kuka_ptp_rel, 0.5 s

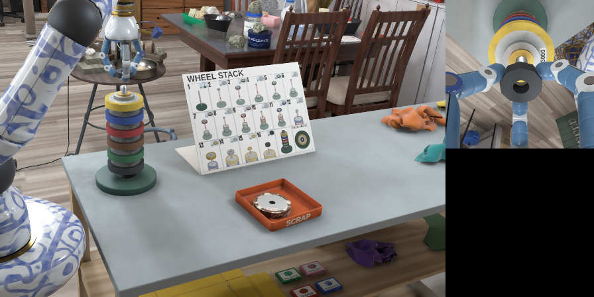R joints -11 33 81 79 -32 95 -139, 272 388 317, -1 -1 -100, -69 -72 1, 36, tips 0 -25 146, 24 13 146, -21 13 145. Torso joints 533. Base. Camera 477 -881 732, 4 90 -44, 100 -2 6

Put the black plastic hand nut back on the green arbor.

PTP_REL {A1 1.44, A2 0.22, A3 0.07, A4 3.99, A5 -0.13, A6 -3.38, A7 0.72}
GRIP(20.6)
